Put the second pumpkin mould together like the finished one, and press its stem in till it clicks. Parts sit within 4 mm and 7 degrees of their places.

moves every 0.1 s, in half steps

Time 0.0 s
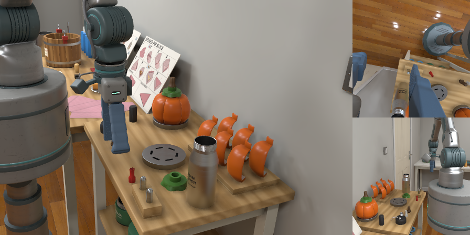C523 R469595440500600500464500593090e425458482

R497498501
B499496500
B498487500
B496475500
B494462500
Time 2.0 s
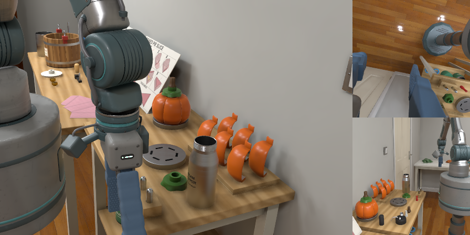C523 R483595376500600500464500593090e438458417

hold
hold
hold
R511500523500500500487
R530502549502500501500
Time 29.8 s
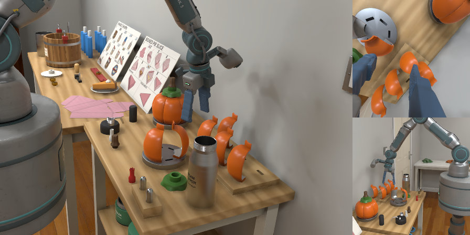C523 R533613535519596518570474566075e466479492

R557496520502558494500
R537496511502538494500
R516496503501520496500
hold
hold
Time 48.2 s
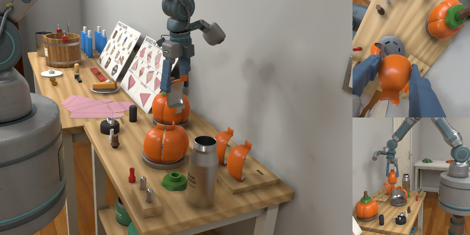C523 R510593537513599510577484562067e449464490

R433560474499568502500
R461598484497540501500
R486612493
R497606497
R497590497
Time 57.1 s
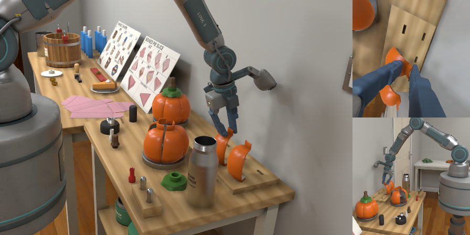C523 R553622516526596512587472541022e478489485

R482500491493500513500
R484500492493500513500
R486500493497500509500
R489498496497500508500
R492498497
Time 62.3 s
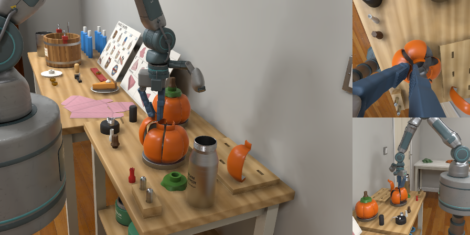C523 R492617524501600500600499493006e455470496

R507498498
R509498499
R505500498
R503502497
R499502497
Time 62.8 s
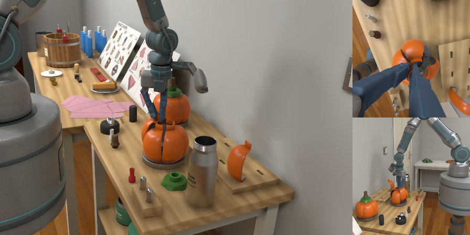C523 R494618524501600500600499493006e456471496

R499502497
R499502497
hold
R499500497
R499500497
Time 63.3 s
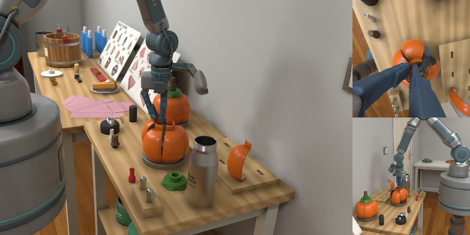C523 R494619523501600500600499493006e456472496

R499500497
hold
R498498499
hold
hold
R497496497
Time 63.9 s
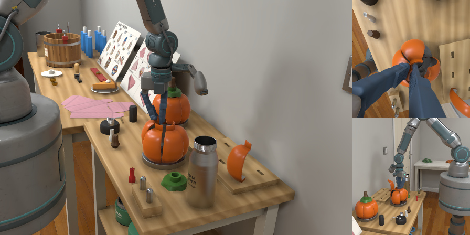C523 R494620524501600500600499493006e457472496

R494496498
R490496499
R489496500
R491498501
R494500500
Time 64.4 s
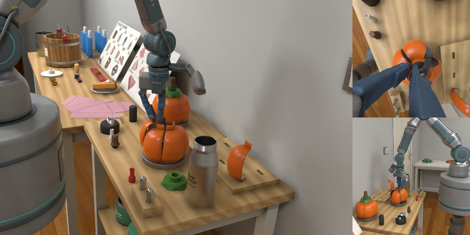C523 R493620524501600500600499493006e456472497

R499502497
R503500497
R503500497
R501500498
R499504497
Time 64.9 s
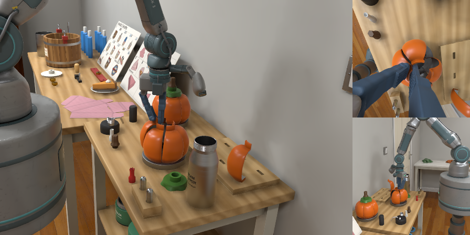C523 R493621524501600500600499493006e457473497

R498506499
R499508497
R499510497
R499510497
R498510499
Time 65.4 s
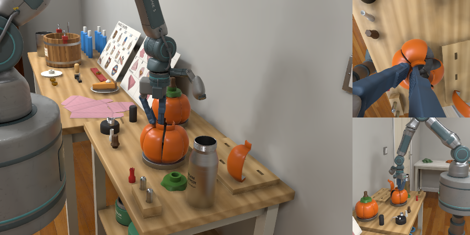C523 R493624524501600500600499493006e458474498

R498508499
hold
R497502497500500500500
hold
hold
R499496497
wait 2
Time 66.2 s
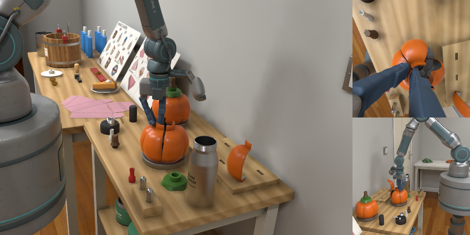C523 R493624524501600500600499493006e459475499

hold
R498498499500500500515
hold
R499500497
hold
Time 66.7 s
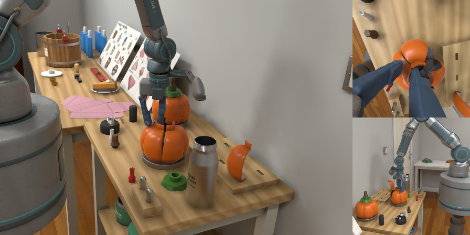C523 R493625524501600499600499493022e459475499

hold
R499482497
R503458497
R525440488499496496500
R554440474500488494500
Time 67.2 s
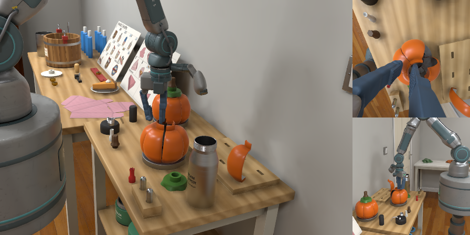C523 R495618523502600499600498494022e456471496

R584458460501482490500
R605482450500478487500
R612496446501476485500
R614500447501474485500
R614498447501476485500
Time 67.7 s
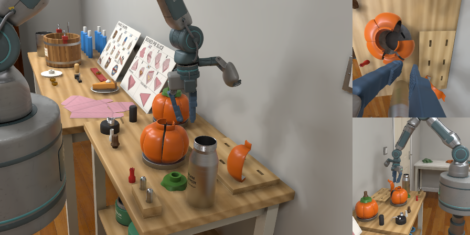C523 R521613512512599502598488513022e463472486

R614500447503476486500
R614498447503476484500
R613498449503474484500
R603498454505476485500
R590498460505480487500
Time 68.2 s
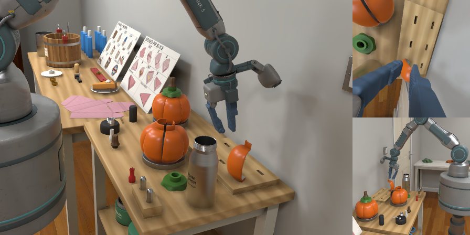C523 R551613499522597509591476534022e475480475

R568498469503486491500
R546498478503490492500
R525498490
hold
R500498500
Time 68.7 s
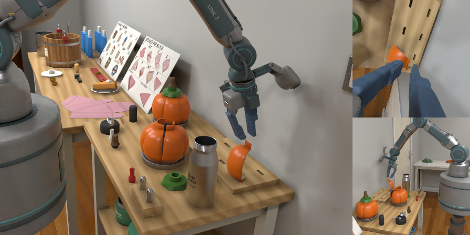C523 R562613493526596513587471541022e479484471

hold
hold
hold
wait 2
R501520503
R507544505
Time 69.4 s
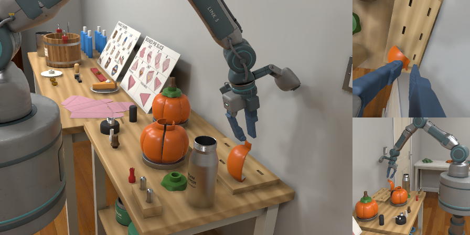C523 R562616494526596512587471540022e480485471

R505548504
R500534500
R496514499
hold
hold
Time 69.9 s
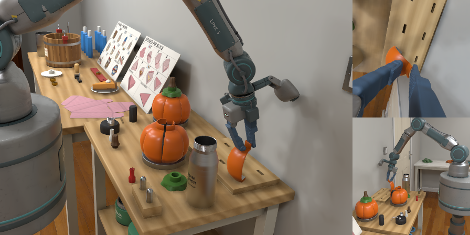C523 R563622494526596512587471540022e483491472

R492498499497498503500
R487498495495498509500
R483500494493500513500
R484500492493502513500
R485500495495500509500
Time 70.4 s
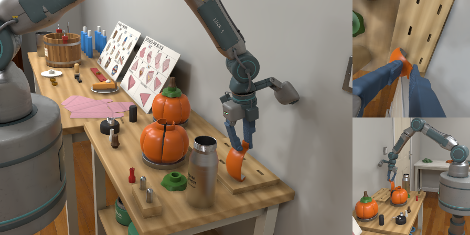C523 R560623492518598508589480542022e484491473

R489498496498500506500
R491498497499500504500
R496498499
hold
hold
R496498499500500500478
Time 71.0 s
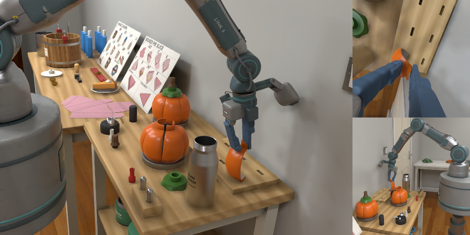C523 R560623492516598507589483542022e484492473

hold
hold
hold
hold
hold
hold
